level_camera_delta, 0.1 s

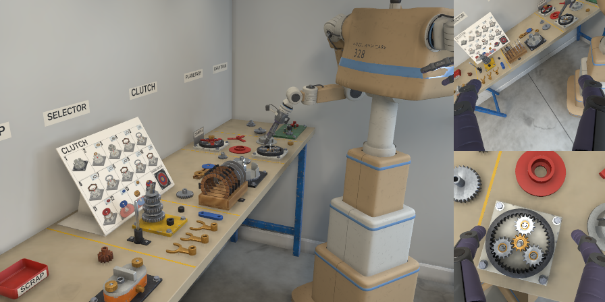R 195 570 1874, -47 88 9, 19 0 98, 117, tips 0 -67 147, 0 66 147. L 575 168 1131, -67 53 52, 73 32 61, 126, tips 0 75 146, 0 -74 147. Base. Camera 1511, 0 32 95, 100 0 0

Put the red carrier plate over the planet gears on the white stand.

R475487542500495499485t500508499i500490499 L500500501500500500500
